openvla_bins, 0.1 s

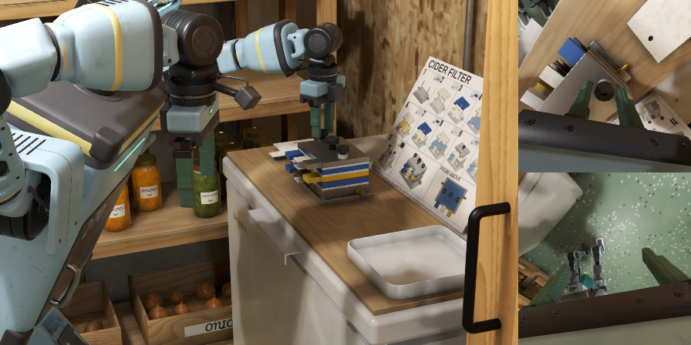R -87 14 1229, 3 93 35, -17 35 -92, 110. L 145 -98 1979, 2 94 35, 65 -28 71, 37. Base. Camera 748, -3 -93 -35

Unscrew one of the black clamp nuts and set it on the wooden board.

128 128 128 128 128 128 255 128 128 128 129 169 144 85 128 128 128
